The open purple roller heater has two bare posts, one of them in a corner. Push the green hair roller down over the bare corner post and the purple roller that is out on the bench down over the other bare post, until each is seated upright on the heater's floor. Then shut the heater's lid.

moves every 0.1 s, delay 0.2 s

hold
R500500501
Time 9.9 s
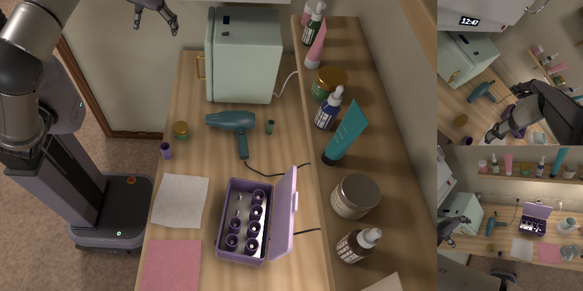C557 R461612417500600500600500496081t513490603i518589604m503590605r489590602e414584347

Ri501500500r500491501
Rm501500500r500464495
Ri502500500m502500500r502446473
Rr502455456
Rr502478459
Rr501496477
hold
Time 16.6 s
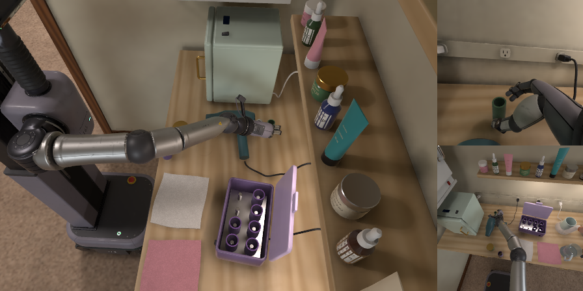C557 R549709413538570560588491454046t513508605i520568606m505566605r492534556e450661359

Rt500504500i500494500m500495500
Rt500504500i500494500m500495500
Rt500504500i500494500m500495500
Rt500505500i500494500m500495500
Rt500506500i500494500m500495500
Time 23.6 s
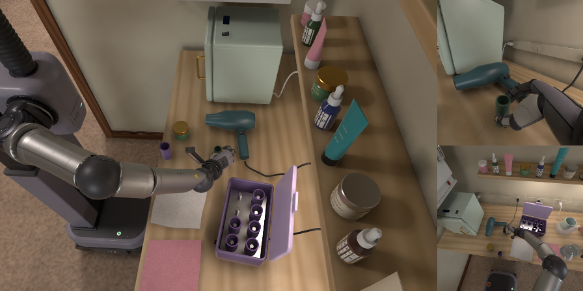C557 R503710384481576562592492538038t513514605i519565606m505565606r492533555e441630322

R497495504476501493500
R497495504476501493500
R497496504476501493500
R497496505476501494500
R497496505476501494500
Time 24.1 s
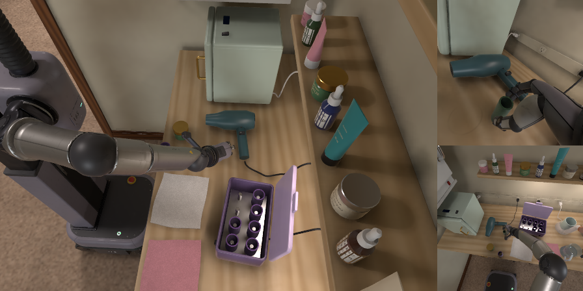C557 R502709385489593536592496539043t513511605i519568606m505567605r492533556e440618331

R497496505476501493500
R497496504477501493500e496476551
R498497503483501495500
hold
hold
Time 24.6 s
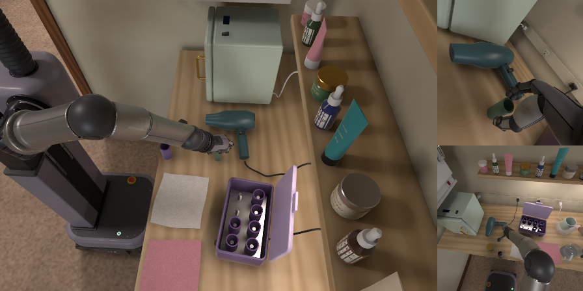C557 R502708385498600505592500538043t513511605i519568606m505567605r492533556e440608348

hold
R499500500
hold
Rt500505500i500496500m500496500
R500500500t500506500i500495500m500495500
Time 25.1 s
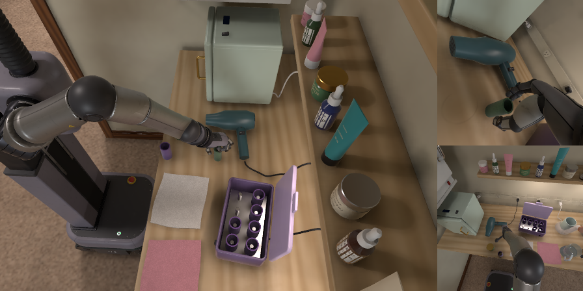C557 R502708385500600500593500538043t513511605i519568606m505567605r492533556e439607351

hold
Rt500505500i500495500m500495500
Rt500504500i500494500m500495500
R500499500t500504500m500495500
Rt500504500i500494500m500495500
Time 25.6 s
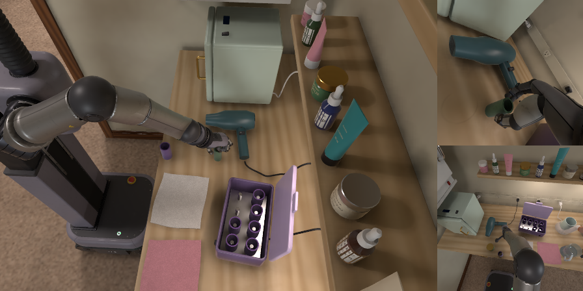C557 R502708385500600500593500538031t513518605i519562606m505561605r492533556e439607351

Rt500505500i500494500m500495500
Rt499500500i500499500m500495500
Rt500504499i500497499m500499500
Rt501510497i500495498m500498498r500501498
Rt501516496i499493498m500496498r500500497
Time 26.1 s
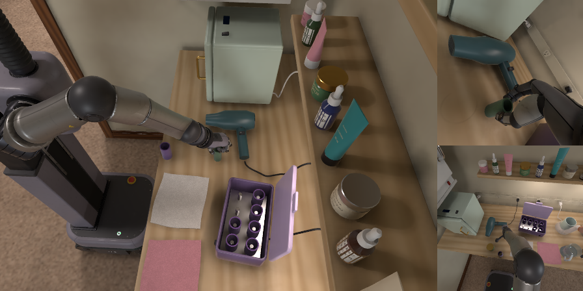C557 R502708385500600500593500538024t513519605i520557606m505556606r492533556e439607351

Rt501514496
Ri499492498m499495498r500500498
Rt502513497m499494498r500500498
Rr500500498
Rr500500498
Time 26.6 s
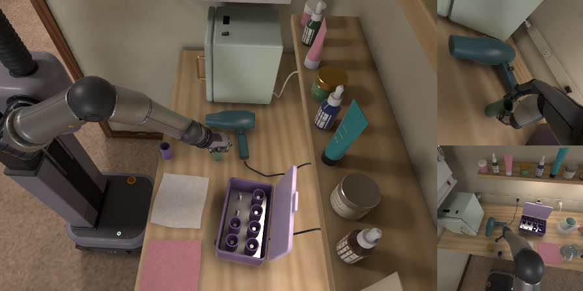C557 R502708385500600500593500538022t512522604i520557606m505556605r492534552e439607351

R499497501t502514497i499491498r500500498
R499487501t502514496r500500498
R499473501t502515496r500501498
R499458501
R500447499
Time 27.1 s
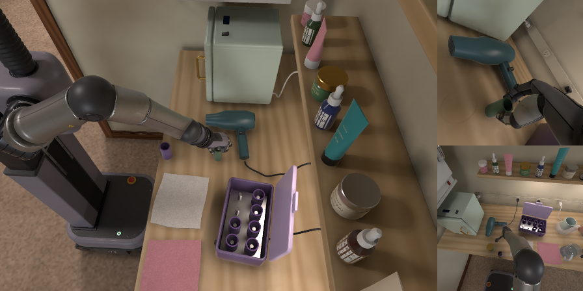C557 R502706385500600500593500538021t513522604i521557606m505555605r492534549e438605353

R502441493r500501499e467465533
R506441485
R511449471
R516460458
R521475447
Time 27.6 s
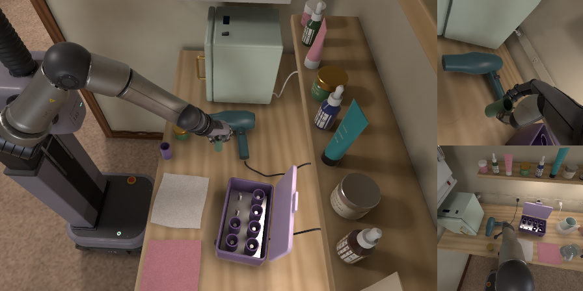C557 R503686383500600500593500538021t513522604i521557606m505555605r492535548e427593363

R524487440e510507471
R525496437500500499500
R525501437
R524507440t502514496i498490497r500501499
R521513447
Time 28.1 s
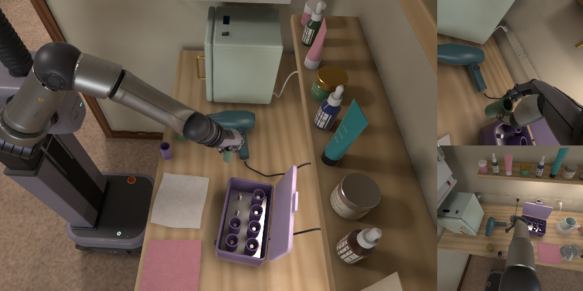C557 R512678362500600500593500538021t513522604i521557606m505555605r492535548e430595354

R515521462
R509524477
R504520490
R501511497
hold
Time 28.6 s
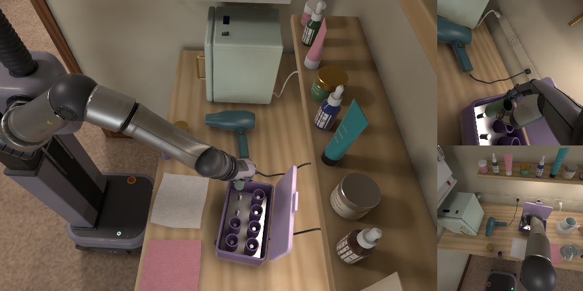C557 R518684345500600500593500538021t513522604i520556606m505555605r492536547e435602346

hold
hold
hold
R500504499501501500500e501504493
R500510498502501501500
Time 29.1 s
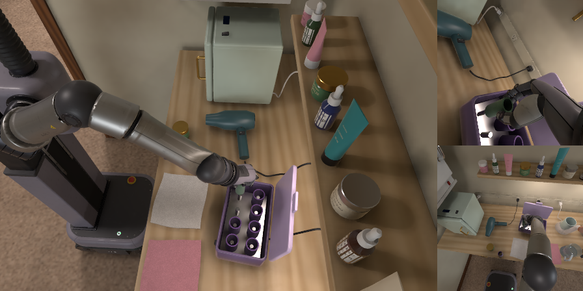C557 R519687344501600500593499538021t513522604i520556606m505555605r492536547e436604345

R500518498
R500523499
R500526500
R500527501
R499525501
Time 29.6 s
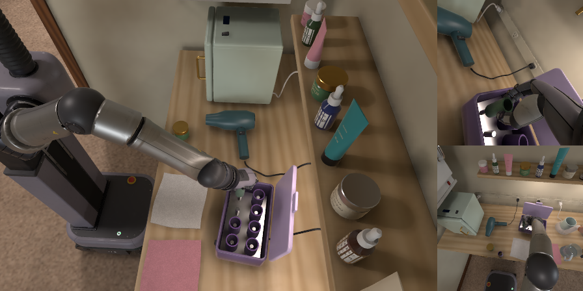C557 R519691343500600502593500537021t513522604i520556606m505555605r492536547e438607342

R499522501
R499518501
R499513501
R499508501
hold
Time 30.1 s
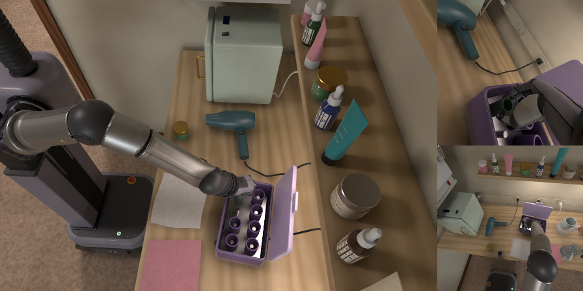C557 R519702343499600502593500537021t513522604i520556606m505555605r492536547e441613340

hold
hold
R500499501t501511497i498493498m501497499
Rt500504500i499498500m500499500
Rt500499500i500501500m500501500
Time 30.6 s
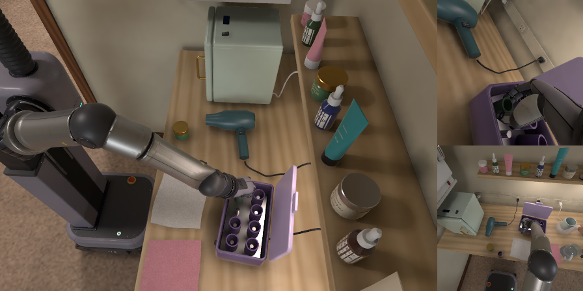C557 R519703343500600502593500537021t513521604i520556605m505555605r492536547e441613339

R499499501t500498500i501502500m499502500
R499499501t500497500i501503500m500504500
Ri500503500
Ri500503500
Rr500499503
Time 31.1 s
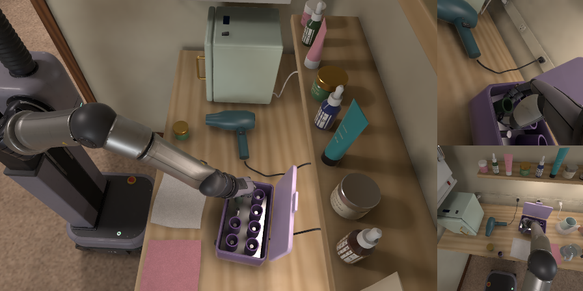C557 R519703344499600502593500537026t513519605i520559606m504557605r492536547e441613340

Rm500501500r500498505
Ri499500500r500498506
R499496501t500497500i500503500m500505501r500499505
R499484501t500489500i500511500m500513501r500499504e496492499
R498470501500499500500t500482500i500518500m500519500e491482503
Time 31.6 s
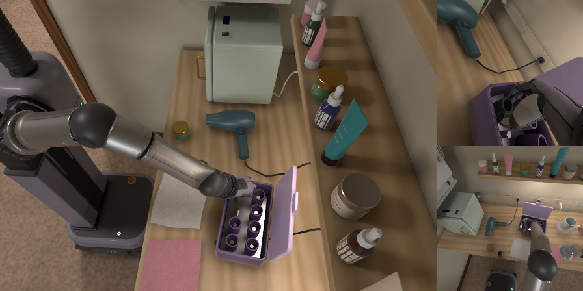C557 R519703344500600502593500537031t513517605i520561606m505560605r492534552e441613340

R493455505
R485448511500497500500
R470454521500497500500t501495499
R456466531500496500500
R446481537499496500500e462460501
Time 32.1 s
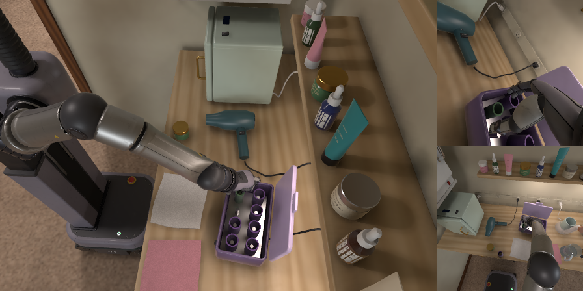C557 R517690345500600502592499538066t512500605i520579606m505579605r492534555e435602342

R440491541499496500500
R438496543499496500500
R437498544500495500500
R437499545500495500500
R437499544500495501500
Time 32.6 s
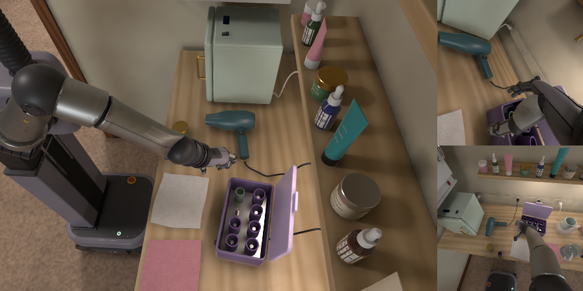C557 R496683359501600501590499543068t513499604i520579606m505579605r492534555e420589341

R437500544499495501500
R438502543499496501500e480493486
R441509542499496500500e492502481
R445516539500496500500e505511478
R454522533500496500500e518519479
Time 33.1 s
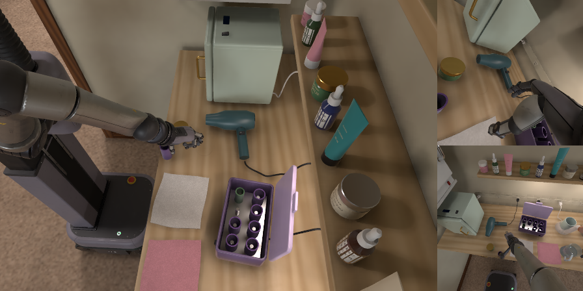C557 R472684376500600501588500548068t513499604i520579606m505579605r492534555e411585335

R464524526
R478518517500498500500
R488510509
hold
hold
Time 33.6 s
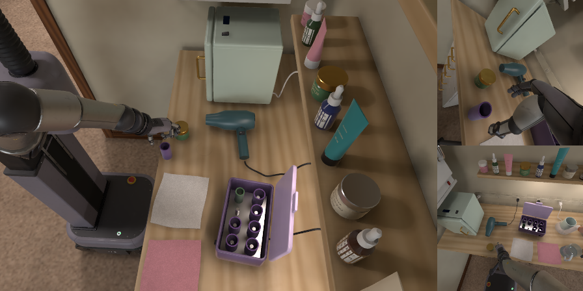C557 R457691387500600500586500552068t513499604i520579606m505579605r492534555e418592329

hold
hold
hold
hold
R500500501
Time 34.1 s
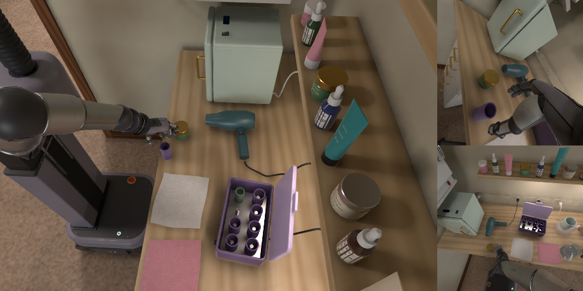C557 R456692387500600500585500552068t513499604i520579606m505579605r492534555e418592329

R501501501
hold
hold
hold
hold
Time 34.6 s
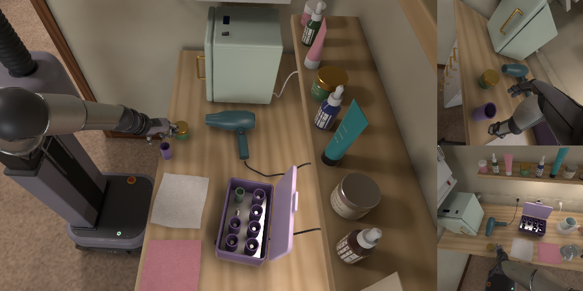C557 R456692387500600500585500552068t513499604i520579606m505579605r492534555e419592329

R500510502t500507500i500496499m500495500
R500521502
R500532502i500496500m500495500
R501536501t500506500i500494500m500495500e531535494
R500533501t500506500i500493500m501495500e527532496
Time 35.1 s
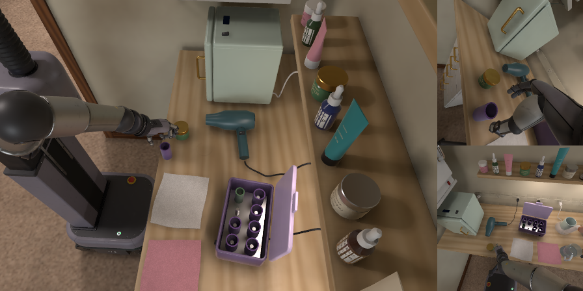C557 R456696388500600500585500552059t513504604i520576605m505575605r492534555e424597327

R500527501t500506500i500495500m501495500e521526498
R499518501t500505500i500495500m500495500e514518498
Rt500504500i500495500m500495500e508510499
Rt500504500i500495500m500495500
Rt500504500i500495500m500495500
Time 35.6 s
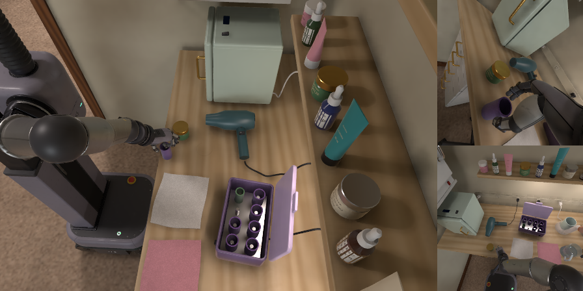C557 R457707388500600500585500552044t513512604i520568605m505568605r492534555e432607326

Ri500495500m500495500
Rt500504500i500496500m500495500
Ri500496500m500495500
Rt500499500i500501500m500499500
Rt500505499i500498499m500498499
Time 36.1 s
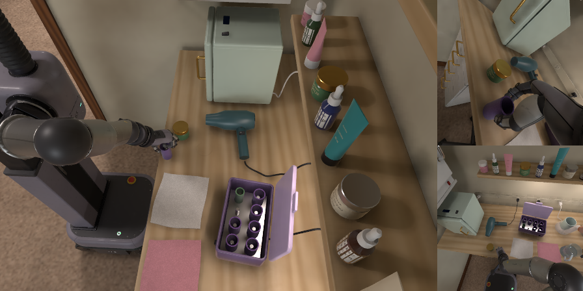C557 R457708388500600500585500552034t513515604i520561605m505562605r492534555e432607326

Rt500511498i500496499m500496498r500500498
Rt501515497i499493499m500494498
Rr500500497
Ri499493499m500493498
Rt501513498r500500498
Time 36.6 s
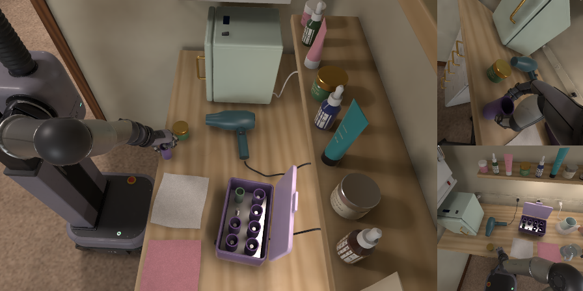C557 R457708388500600500585500552031t513517604i520561605m505561605r492534553e432607326

R500497501r500500498
R500486501r500500498
R500472501
R500456501t501514497r500500498
R501445500
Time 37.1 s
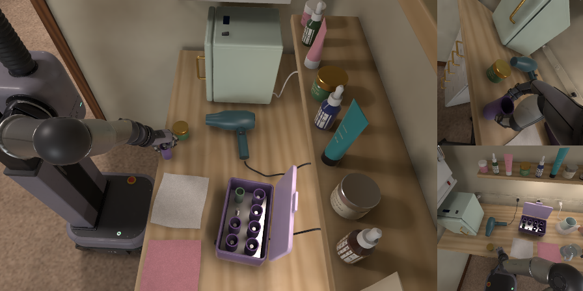C557 R457706388500600500585500552031t513517604i520560605m506560605r492534550e430604326

R506441494499500501500e439441525
R514442487r500501499e433442538
R527450477500501500500e442454543
R538461468
R546476459
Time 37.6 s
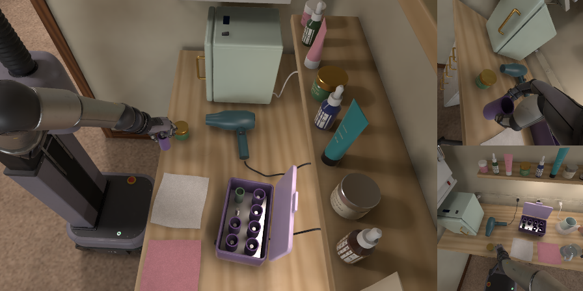C557 R459686385499600499585501552031t513517604i520560605m506560605r492534548e409584335

R551488454r500501499
R552496451
R553499451
R553500451e531515499
R553500451e533519496
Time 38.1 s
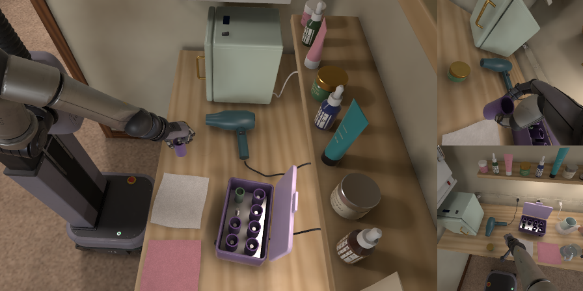C557 R477678369500600501586500551031t513517604i520560605m506560605r492535547e409582343

R552501450e534522494
R552501450e535526493
R552501451e536529492
R552502452e536533490
R549506454e536538488
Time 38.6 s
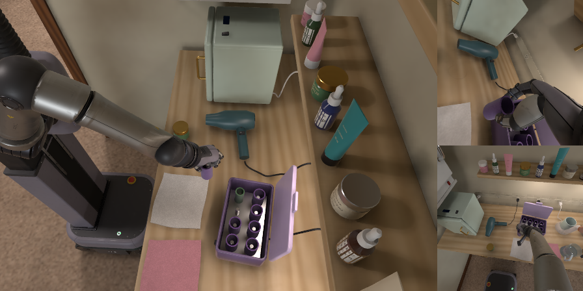C557 R498678350499600500586500552031t513517604i520560605m506560605r492535547e423590341

R544511458e534541487
R532519469e527537488
R520523481e520530489
R509519491
R503511497
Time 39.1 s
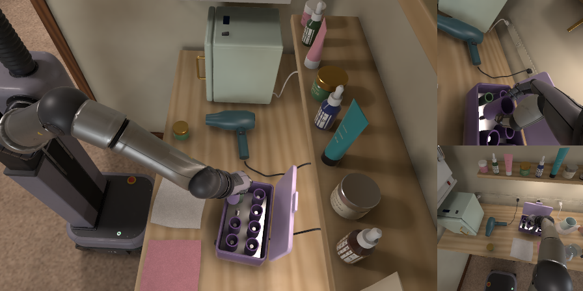C557 R515682334499600500586501552031t513517604i520560605m506560605r492535547e433602338

hold
hold
Rt502514497i499493499m499494499r500501500
hold
hold
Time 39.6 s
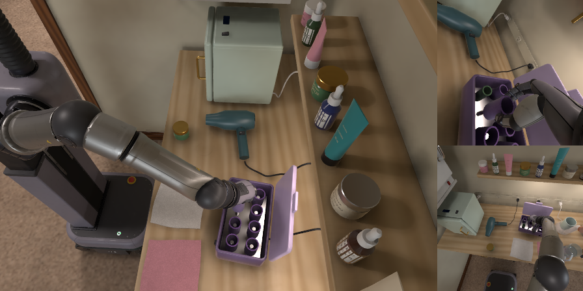C557 R517687332500600500586500551031t513517604i520560605m506560605r492535547e436607336

hold
hold
R499498502
hold
hold
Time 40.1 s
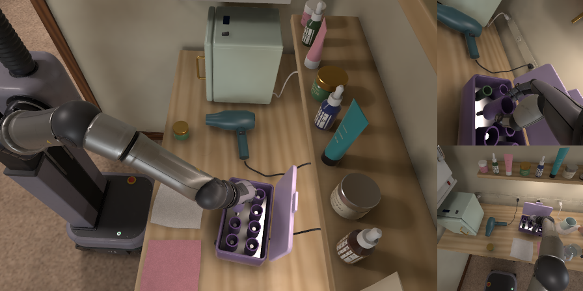C557 R517687332500600500586500551031t513517604i520561605m505560605r492536547e436607336

R499504502
R499510502
R499518502
R499523501
R499526501
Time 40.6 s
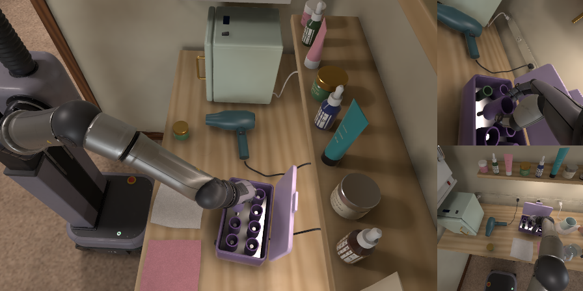C557 R517688332500600500586500551030t513517604i520561605m505560605r492536547e437608335

R499527500
R499525501
R499521501
R499517501
R499512501e502508494
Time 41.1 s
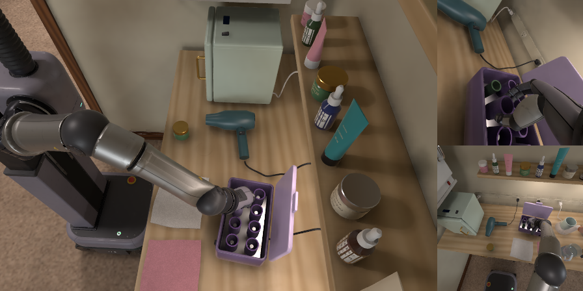C557 R517699332500600500586500551030t513517604i520561605m505560605r492536547e439614334

hold
R499503501
hold
hold
R499499501t500510498i499494499m501496499
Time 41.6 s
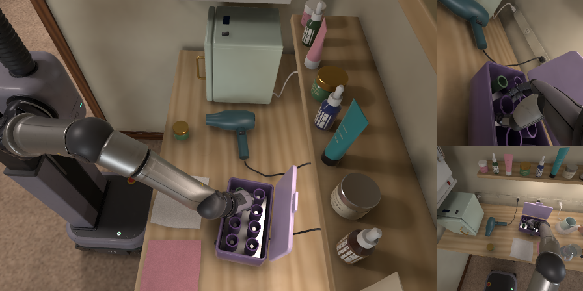C557 R517703332500600500586500551030t513517604i520561605m504560605r492536547e440616332

R500498501t500503500i500498500m500499500
Rt500499500i500501500m500501500
Rt500498500i500502500m500502500
Rt500497500i500503500m500503500
hold
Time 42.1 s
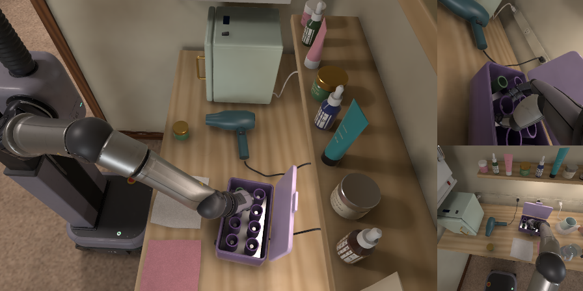C557 R517702332500600500586500551033t513516605i520562606m505561606r492536547e440616332

Rt500499500i500502500m500502500r500500501
Rr500499504
hold
Rr500499504
R499497501t500497500i500504500m501504500r500499504
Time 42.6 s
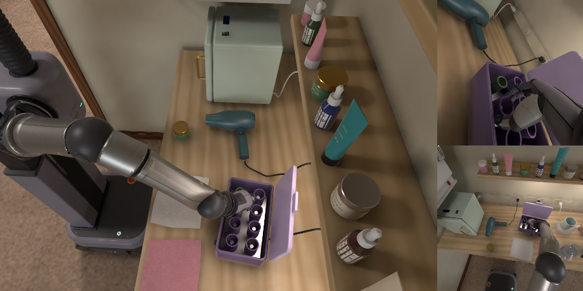C557 R517702332500600500586500551038t513514604i520564606m505564606r492536548e440616332

R499485501t500492500i500508500m501509500r500499504
R499472501r500499503
R500459499500506496500
R502452498501512493500
R506449494502517490500e478468499
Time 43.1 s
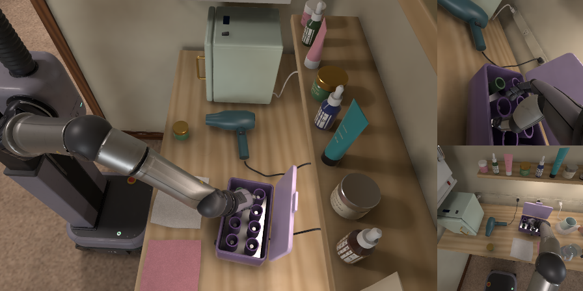C557 R517698332500600500586500551052t513507604i520572606m506572606r492534555e438611334

R509449491502519488500
R512450489502520487500
R514450489502521487500
R515450489502521487500
R516451489502521487500
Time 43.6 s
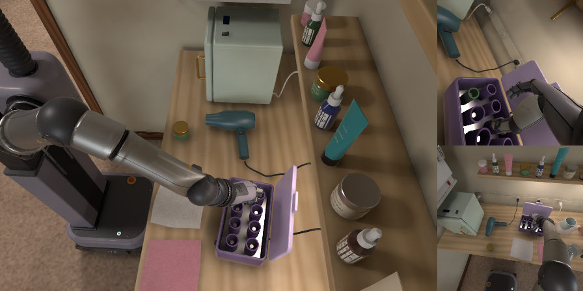C557 R521679329514599501594486531054t513506604i520573606m506573605r492534555e430600334

R518452489502520487500
R521454489502520487500
R526457490502520487500
R532462492502520488500
R538470492501517489500e522515530
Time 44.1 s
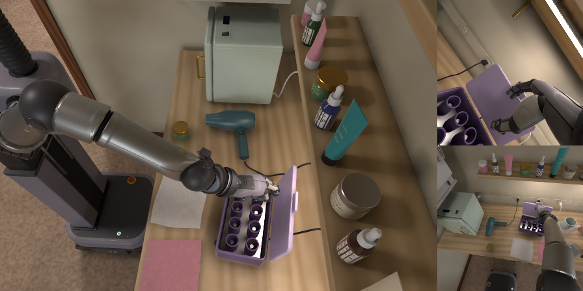C557 R529660324531595498595469503054t513506604i520573606m506573605r492534555e427595339

R542481493501513492500e529527529
R540496495500508494500
R535510496500504497500
R524522498
R514528499
